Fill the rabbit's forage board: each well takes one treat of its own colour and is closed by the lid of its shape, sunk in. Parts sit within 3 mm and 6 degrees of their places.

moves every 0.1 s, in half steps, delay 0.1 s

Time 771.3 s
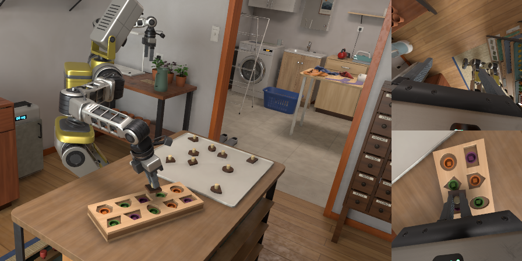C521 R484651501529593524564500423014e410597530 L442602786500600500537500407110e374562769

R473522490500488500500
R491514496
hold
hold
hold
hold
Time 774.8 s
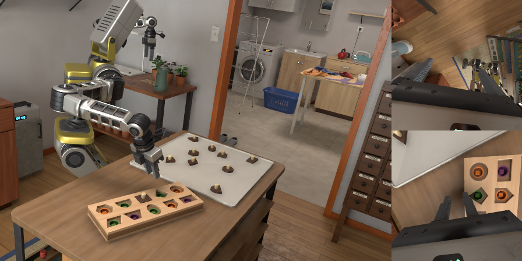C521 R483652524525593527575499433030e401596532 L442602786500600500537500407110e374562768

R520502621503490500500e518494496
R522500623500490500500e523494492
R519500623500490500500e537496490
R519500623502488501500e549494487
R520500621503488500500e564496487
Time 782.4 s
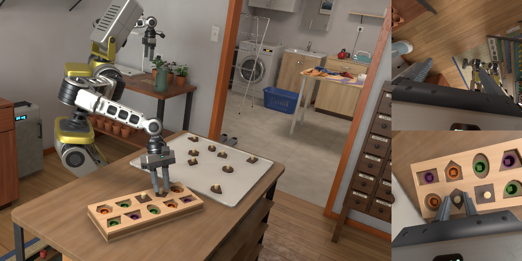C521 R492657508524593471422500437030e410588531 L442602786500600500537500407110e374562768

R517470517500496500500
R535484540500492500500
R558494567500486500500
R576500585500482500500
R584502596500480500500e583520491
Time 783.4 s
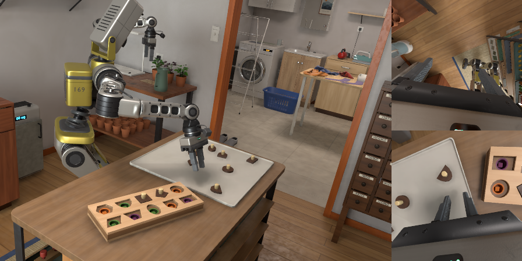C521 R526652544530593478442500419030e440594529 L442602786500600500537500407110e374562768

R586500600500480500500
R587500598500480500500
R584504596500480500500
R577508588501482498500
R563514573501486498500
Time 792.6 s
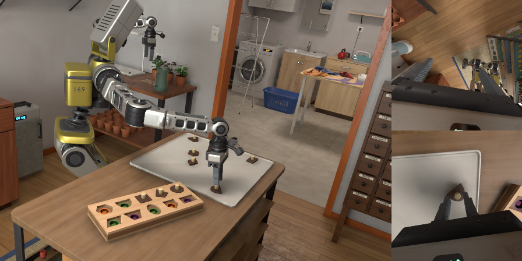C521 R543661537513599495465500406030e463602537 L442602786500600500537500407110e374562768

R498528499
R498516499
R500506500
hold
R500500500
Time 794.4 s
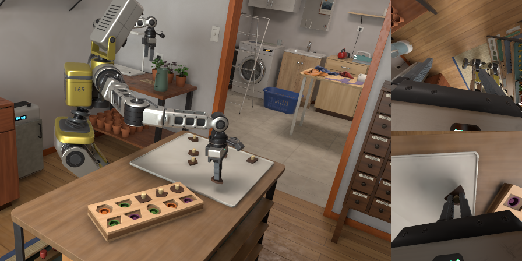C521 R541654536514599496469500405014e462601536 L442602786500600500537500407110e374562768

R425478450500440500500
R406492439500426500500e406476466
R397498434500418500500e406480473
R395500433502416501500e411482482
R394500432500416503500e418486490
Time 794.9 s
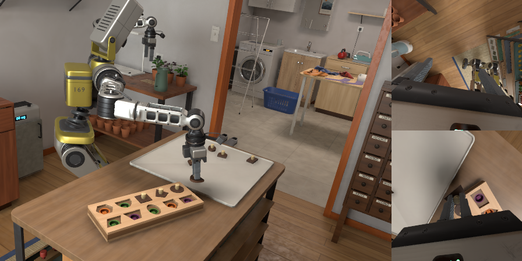C521 R518650521514599504531499405014e441595529 L442602786500600500537500407110e374562768

R395500433499416502500e425494495
R395500433500416500500e435496497
R394500432500416500500e440498501
R393500429500414500500e448498504
R395500433499416502500e458502504
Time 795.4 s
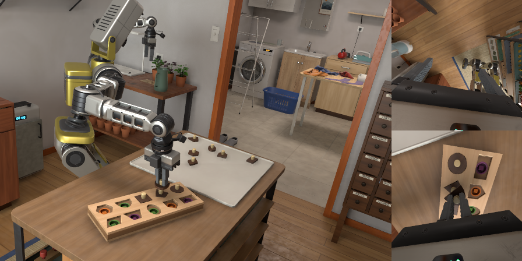C521 R488650504507599512589499454014e421593528 L442602786500600500537500407110e374562768

R403504436499422502500e468502504
R415512443499432502500e475504504
R436520458500448500500e484508501
R458524472500466500500e489510502
R478520486499482502500
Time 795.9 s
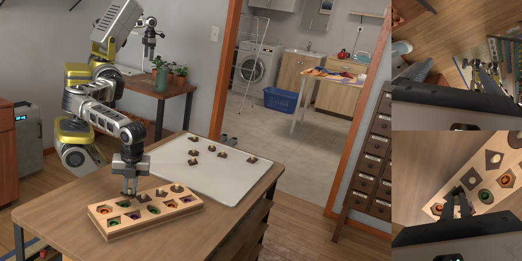C521 R466653490499599514599499513014e412594529 L442602786500600500537500407110e374562768

R494512495
hold
hold
R500500500
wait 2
R500504500
R500510500
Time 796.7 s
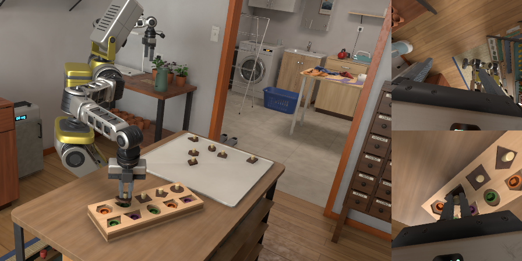C521 R464656489497599514598500518014e412595529 L442602786500600500537500407110e374562768

R502514501
R502516501
R500516500
R500516500
R500512500
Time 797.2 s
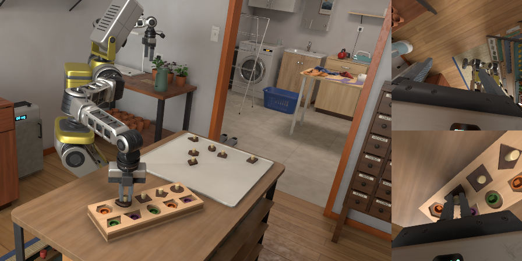C521 R464659489497599514598500518014e412596529 L442602786500600500537500407110e374562768

R500508500
hold
hold
hold
R500500500500500500516
hold
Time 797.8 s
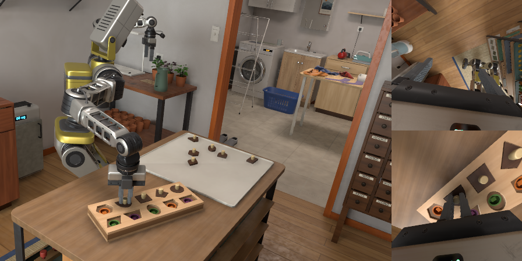C521 R464661489498599514598500518014e412597529 L442602786500600500537500407110e374562768

hold
hold
R500492500
R500476500
R500464503
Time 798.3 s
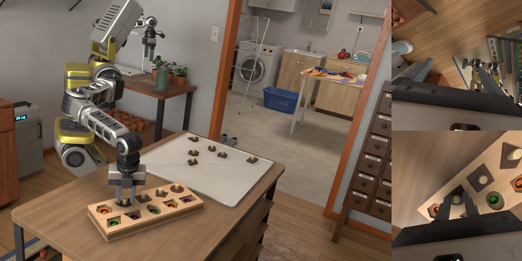C521 R464660489497599514598500518030e412597529 L442602786500600500537500407110e374562768

R502462507
R513470522502500501500
R531484545503500502500
R550494571504500501500e510502497
R565498594504500501500e515506496
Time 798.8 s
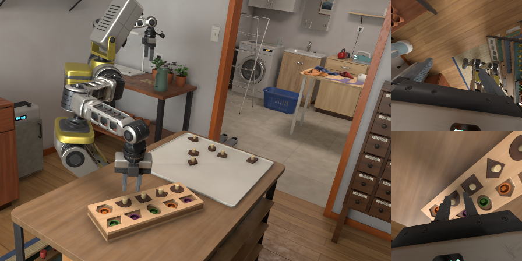C521 R469652496497599515598501518030e412593530 L442602786500600500537500407110e374562768

R571500606506500502500e522506497
R573500610507500500500
R573500610507500500500
R573500610507500500500
R574500609507500500500
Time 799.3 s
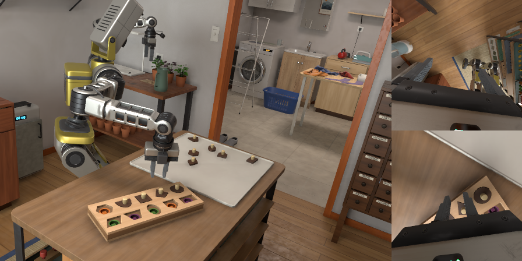C521 R489652524496598520598501518030e419594528 L442602786500600500537500407110e374562768

R573500610507500500500e567516500
R573500610507500500500
R574500609
R574500609504500501500
R571500609507500500500
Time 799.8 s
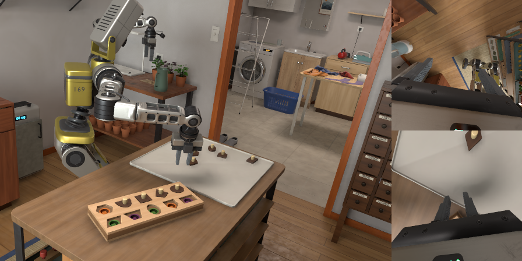C521 R510652553495597525598500518030e439597529 L442602786500600500537500407110e374562768

R571498609507500500500
R574498609507500500500
R574500609507500500500
R573502607
R573500610506500499500
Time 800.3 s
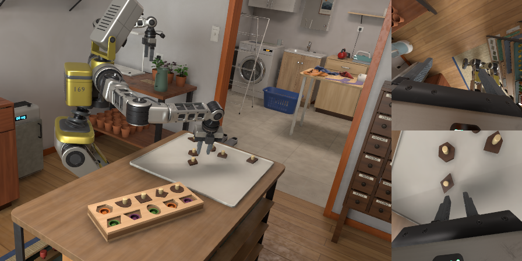C521 R530652582494595531598501518030e464601537 L442602786500600500537500407110e374562768

R573498610507500500500
R571502604507500500500e578506579
R567506598
R555514580504500498500
R539524558
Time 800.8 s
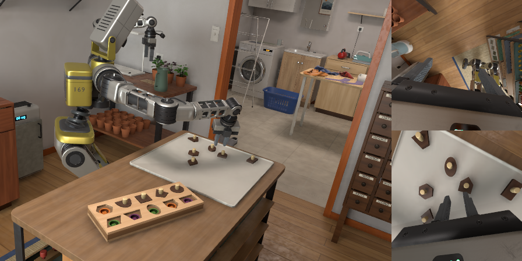C521 R550653610493593535598500518030e487604557 L442602786500600500537500407110e374562768

R524526532
R511518513
R503510502
hold
R500500500502500501500
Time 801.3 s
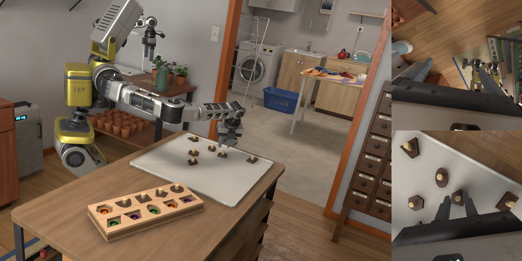C521 R554658617494593536598500518030e492606566 L442602786500600500537500407110e374562768

hold
hold
hold
R500512500
R500522500
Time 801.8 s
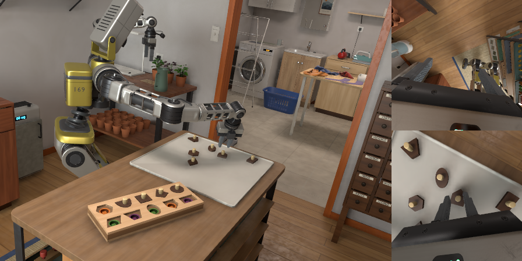C521 R554658617493593537598500518030e492606566 L442602786500600500537500407110e374562768

R500532500
R500534500
R500526500
R501516498500502500500
hold
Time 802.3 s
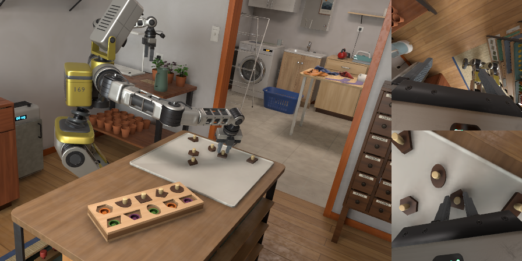C521 R554665617493593537598500518030e492609567 L442602786500600500537500407110e374562768

R498502499
hold
R500500500
R502500501500500500470
hold
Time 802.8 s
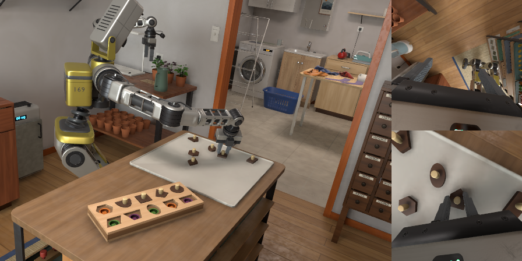C521 R554666616493593537598500517030e492610566 L442602786500600500537500407110e374562768

R500500500
hold
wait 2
R500480500
R498460499
R498442496500502500500
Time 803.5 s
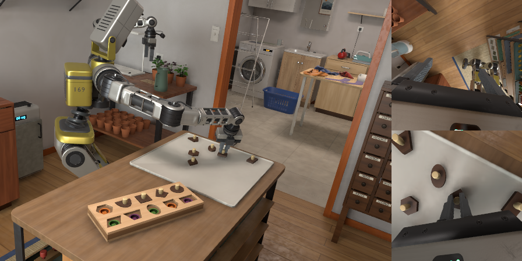C521 R554663616493593537599500517014e492609566 L442602786500600500537500407110e374562768

R494436488500506500500
R485444459500520500500
R474462431500536500500
R465480402502552501500
R458492385502560501500
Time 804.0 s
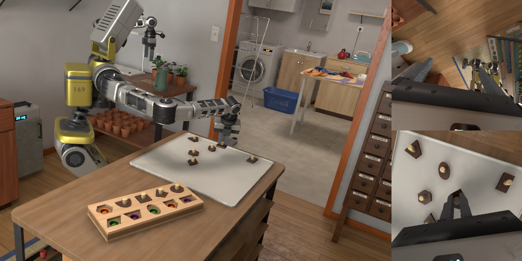C521 R550650606502593537600499497014e486604556 L442602786500600500537500407110e374562768

R454498377502564501500
R452500376500564500500
R452502376499564502500
R453502374499564502500
R453500374500564500500e398484460
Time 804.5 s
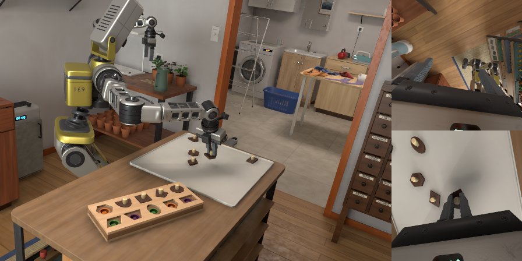C521 R536650573522593530581500441014e458600534 L442602786500600500537500407110e374562768

R452500373500564500500e402490471
R452500373500564500500
R452500373499564502500
R451500370499566502500
R450500372500566500500
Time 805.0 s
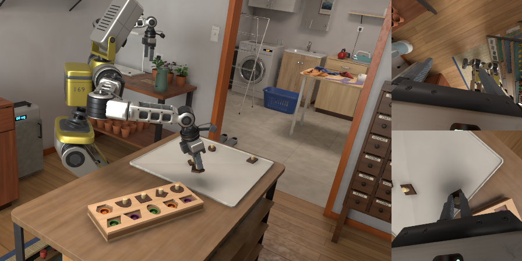C521 R522650538535593512532500405014e433596528 L442602786500600500537500407110e374562768

R448500371500564500500e443494500
R449500373499564502500
R451504380499560502500
R456510391500554500500
R465518415498542499500
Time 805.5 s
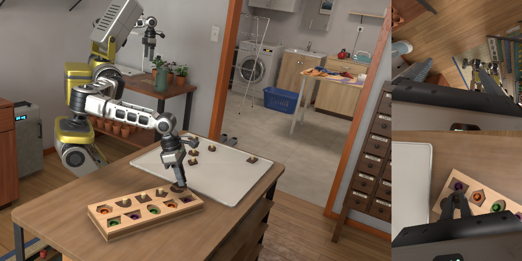C521 R508650505536593491474500403014e419593528 L442602786500600500537500407110e374562768

R475524442497530500500
R487520471499516502500
R497514490
hold
hold
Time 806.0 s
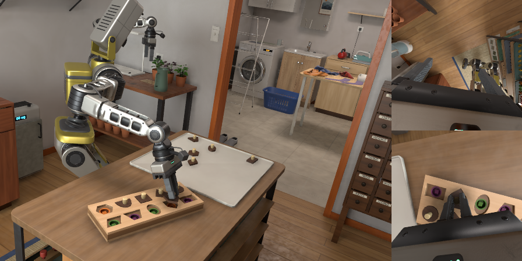C521 R503655494533593484456500410014e418592529 L442602786500600500537500407110e374562768

R499500502
hold
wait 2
R500506500
R500510500
R500514500
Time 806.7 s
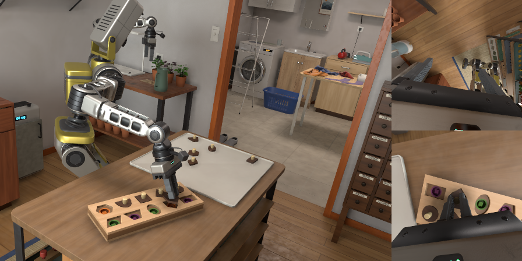C521 R503655494533593484457500410014e418592529 L442602786500600500537500407110e374562768

R500516500
R500516500e497510500
R500516500
R500512500
R502508501
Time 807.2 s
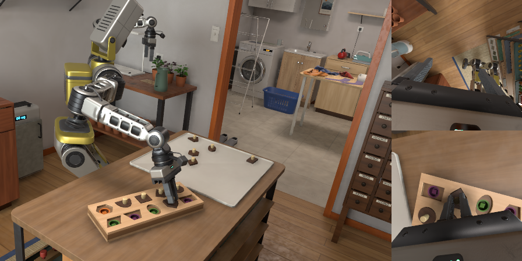C521 R503660494533593484456500410014e418594528 L442602786500600500537500407110e374563768

hold
R500502500
hold
hold
R500502500500500500516
hold
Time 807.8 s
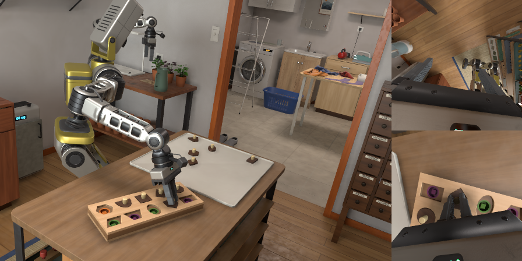C521 R503660494534593484457500410014e419594528 L442602786500600500537500407110e374562768

hold
hold
R500490500
R500474500
R500464503
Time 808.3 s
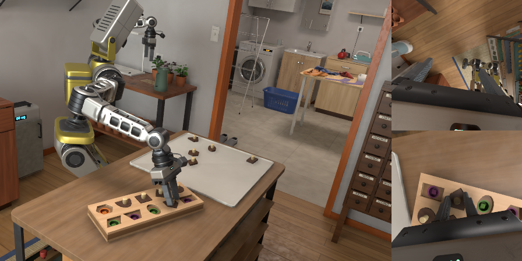C521 R503659494533593484457500410030e418594528 L442602786500600500537500407110e374563768

R504462505
R515470521500498500500
R535484548498494499500
R556496576500490497500e530506497
R569500595500488497500
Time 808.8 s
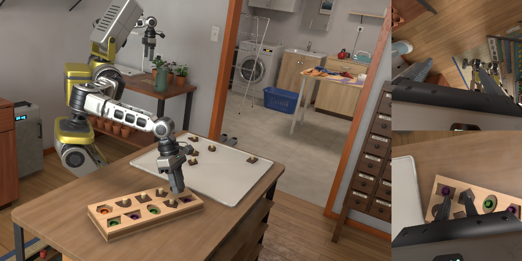C521 R508652502535592484459499409030e419591529 L442602786500600500537500407110e374562768

R577500605500486497500
R577500611500486497500
R577500611500486497500
R577500608500486497500
R577500608500486497500
